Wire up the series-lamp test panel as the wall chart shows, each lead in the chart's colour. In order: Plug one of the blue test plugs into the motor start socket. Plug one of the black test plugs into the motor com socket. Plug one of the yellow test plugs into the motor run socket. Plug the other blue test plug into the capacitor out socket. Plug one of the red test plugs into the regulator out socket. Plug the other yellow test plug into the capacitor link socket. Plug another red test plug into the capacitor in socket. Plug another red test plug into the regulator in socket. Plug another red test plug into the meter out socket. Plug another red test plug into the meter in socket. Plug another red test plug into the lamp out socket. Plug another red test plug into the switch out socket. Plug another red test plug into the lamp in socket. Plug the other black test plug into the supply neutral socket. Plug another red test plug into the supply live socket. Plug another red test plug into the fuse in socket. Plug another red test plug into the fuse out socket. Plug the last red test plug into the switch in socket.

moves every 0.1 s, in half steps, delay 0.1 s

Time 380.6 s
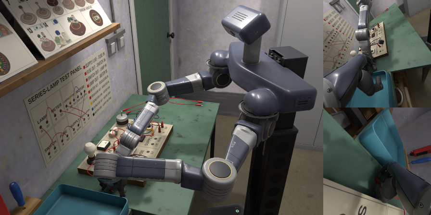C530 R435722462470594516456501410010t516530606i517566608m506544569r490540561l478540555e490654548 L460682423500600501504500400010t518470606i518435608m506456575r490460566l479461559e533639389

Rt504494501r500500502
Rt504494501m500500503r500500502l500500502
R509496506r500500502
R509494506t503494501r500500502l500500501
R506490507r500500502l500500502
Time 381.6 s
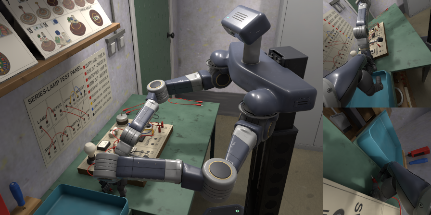C530 R436716462469594515456500410008t522531605i517565608m506544574r490540566l478539560e489651551 L460682423500600501504501400010t518470606i518435608m506456575r490460566l479461559e533639389

R504486517500500500500t495490501
Rt495488502
Rt494487502
Rt494486503
Rt494487502
Rt494488502
Rt494488502
Rt494488502
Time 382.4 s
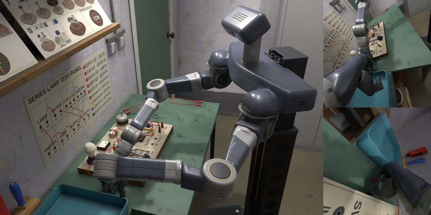C530 R437716462469594514456499410007t520532603i517565608m506544574r490540566l478539560e489651552 L460682423500600501504501400010t518470606i518435608m506456575r490460566l479461559e533639389

Rt495488502
Rt494488502
Rt495488501
hold
Rt496488502
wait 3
Rt497487502
R499486513
R502472505t498487502
R501466503500504496500
R497474503491510484500t500500502
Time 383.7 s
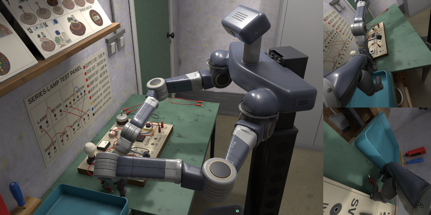C530 R437711463471594515454500411018t518521605i517565608m506544574r490540566l478539560e489649552 L460681424500600500504500400010t518470606i518435608m506456575r490460566l479461559e533639389

R489486506486514475500t501507501e501500498
R485500511483518472500t500507501
R486508514482520474500
R492514514485518477500
R496514511487512484500
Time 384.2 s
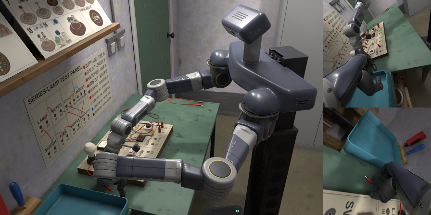C530 R434712464495600504441500419011t518529606i517565608m506544574r490540566l478539560e490652552 L460682423500600500504500400010t518470606i518435608m506456575r490460566l479461559e533639389

R497516507493506491500
R498516506497504497500
R502508501
Rt500501500
hold
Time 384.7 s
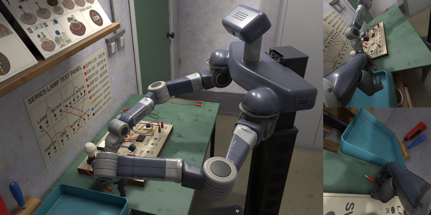C530 R433715465500600500438500421011t517528606i517565608m506544574r490540566l478539560e490655552 L460682423500600500504500400010t518470606i518435608m506456575r490460566l479461559e533639389

Rt500502499
R502508501500502500500t500502500
R498522495500508500500
R495536491500510500500
R498548495t501503499
R499552502499502502500
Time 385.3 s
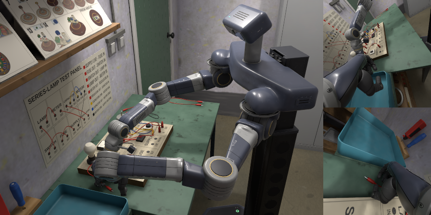C530 R433717463501600501434501425008t517531606i517565608m506544574r490540566l478539560e491656547 L461681424500600500504500400010t518470606i518435608m506456575r490460566l479461559e533639389

R498526506
R504510506t500499500
Rt500498500
R506506507500500500500
Rt500495501
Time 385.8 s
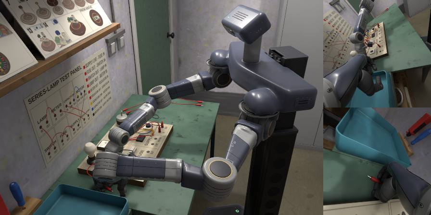C530 R432723463500600500434500425006t518533605i518565607m506544574r490540566l478539560e492658547 L460682423500600500504500400010t518470606i518435608m506456575r490460566l479461559e533639389

Ri500500501
Rt499501501i500496501
hold
R505506509t500502501i501496501
Rt500502500i500495500
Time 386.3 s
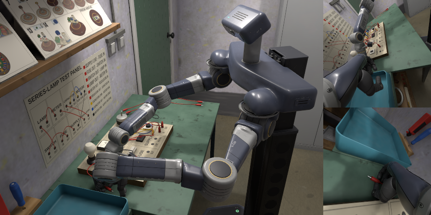C530 R432722463500600500434500425003t517534606i518561608m506544574r490540566l478539560e492658548 L460682423500600500504500400010t518470606i518435608m506456575r490460566l479461559e533639389

Rt500502500i500495500
Rt500499500i499500500
Rt501503497i501495497m500500499r500500499l500501499
Rt501509494i502490494m500500497r500500497l501500497
Rt502512492i503487492l501501497
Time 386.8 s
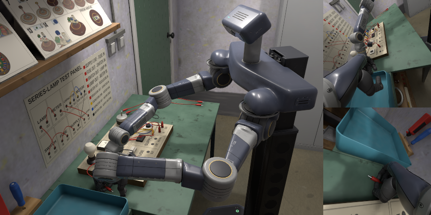C530 R432723463501600500434501425000t518536605i518558607m506544573r490540565l478539559e492658547 L460682423500600500504500400010t518470606i518435608m506456575r490460566l479461559e533639389

Rm500500497r500500497
Rt502512494i503486493m500500497r500500497l501500497
R504502506m500500497l500500498
R504498506m500500497r500500497l500500498
R504494506t501511494m500500497r500500497l500500498
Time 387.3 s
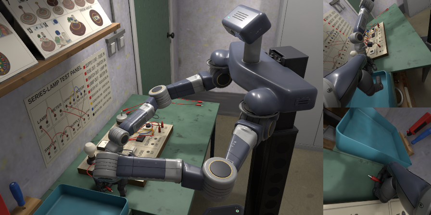C530 R432723463501600501434501425000t518538605i518558607m507544568r491540560l479540555e492658548 L460682423500600500504500400010t518470606i518435608m506456575r490460566l479461559e533639389

R504492506
R502492505m500500497r499501498l500501498
hold
hold
Rm500501498r500501499l500501499
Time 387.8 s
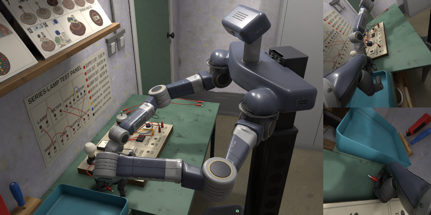C530 R432722463501600500434501425000t518537605i518558607m507544564r490541557l479541552e491658548 L460682423500600500504500400010t518470606i518435608m506456575r490460566l479461559e533639389

R502492505e497492501
R502476507
R500456511501500503500i503486491r500502499
R496436522506504507500t501509496i503488493
R493428534512510513500t501508496i502490494
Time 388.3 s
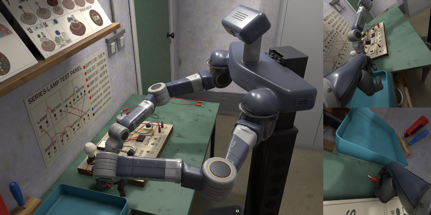C530 R432715465499600501433500425000t518537605i519557607m507545562r490543556l478541551e490653552 L460682424500600500504500400010t518470606i518435608m506456575r490460566l479461559e533639389

R494442538520516521500t501510495i502489493
R494462538527520525500t501512494i503487492e493450497
R491474539532522528500e496450483
R490480543534522528500t501513493i503485491
R489486545538524528500
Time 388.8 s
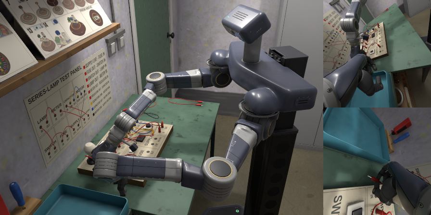C530 R428703476480595526422500438000t518537605i519557607m507545562r490543556l478541551e488640552 L460682423500600500504500400010t518470606i518435608m506456575r490460566l479461559e533639389

R488492547541526527500
R488498547542526525500
R490502543541526522500
R492506538540524520500
R494508532537520516500
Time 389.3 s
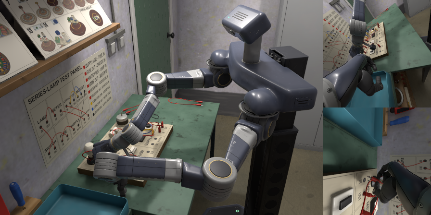C530 R424702489471572563409500459000t517537605i519557607m507545562r490543556l478541551e490640537 L460682423500600500504500400010t518470606i518435608m506456575r490460566l479461559e533639389

R495512528530516512500t502511495i502488492e518522443
R498516523521512506500t502506498i501492495l500501499
R499516514511506504500t502505499i501493496
R500518511506502502500
hold
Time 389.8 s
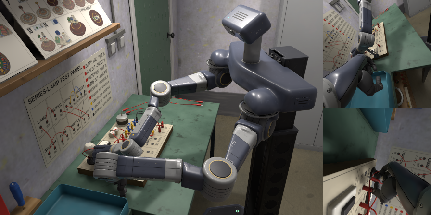C530 R423705495474555580405500469000t518535606i519557607m507545562r490543556l478542550e493645528 L460682423500600500504500400010t518470606i518435608m506456575r490460566l479461559e533639389

Rt501507497
Rt501508496i502492495
Rt501510495i502491494
Rt502512494i502488493
R503496499t502514493i502487492
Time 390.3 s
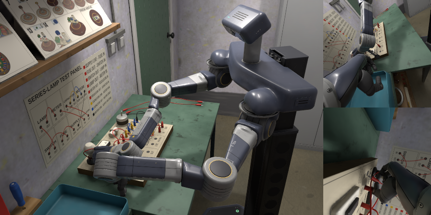C530 R423706496474554580405500469000t517536606i519557607m507545562r490543556l478542550e493645528 L460682423500600500504500400010t518470606i518435608m506456575r490460566l479461559e533639389

R503494497t502514493i501486491
R502492494t502512494i499488492
R500496494t502507497i499492495
R500500496t502505498i500493496
R502504501
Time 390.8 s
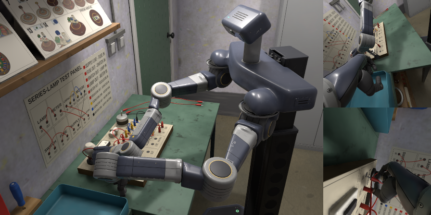C530 R423705494474554580405500469000t518536606i519557607m507545562r490543556l478542550e494645526 L460682423500600500504500400010t518470606i518435608m506456575r490460566l479461559e533639389

R506504500
R510504497t501507497i501494496
R508508497t501509496i501492495
R505510498t502510495i502491494
R505510498t502511495i502489494
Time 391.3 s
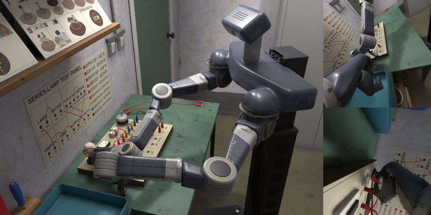C530 R423706494474554580405500470000t517536606i518557607m507545562r490543556l478542550e495646525 L460682424500600500504500400010t518470606i518435608m506456575r490460566l479461559e533639389

Rt503513494i503488493
Rt503514493i503487492
Ri503486491
R506506496499496497500t504513493
R508504490493490497500t504512494i503487492
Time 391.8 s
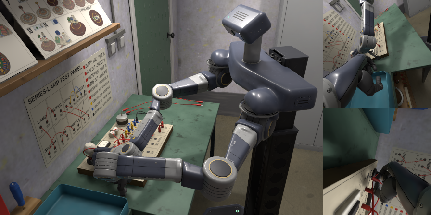C530 R423706494474554580405500470000t516536606i519557608m507545562r490543556l478542550e494646526 L460682424500600500504500400010t518470606i518435608m506456575r490460566l479461559e533639389

R510504487489482496500t504511495i503488493
R510504485486476492500t504510495i503489493
R510500485484474492500t502511494i502489494
R512502485483474489500e485476548
R516504487485474490500t501510495e488482542
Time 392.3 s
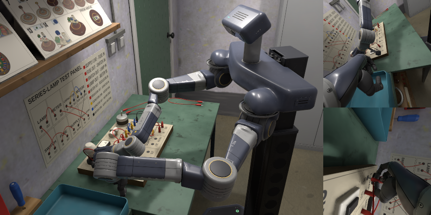C530 R424706489463564567412500452000t517537606i520557608m507545562r490543556l478542550e490641538 L460682423500600500504500400010t518470606i518435608m506456575r490460566l479461559e533639389

R511500494491484494500
Rt502509495i502490494
Rt502510495i502489494
R504500501498500499500
hold
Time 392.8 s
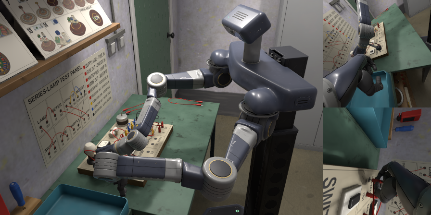C530 R425706488460569560417500444000t516537606i518558609m507545562r490543555l478542550e489639542 L460682423500600500504500400010t518470606i518435608m506456575r490460566l479461559e533639389

hold
R504502501t503513493i503486491m500500501l501499501
R506506502t504519488i505480486r500500501
R508512501t504520487
R508516501i505479485
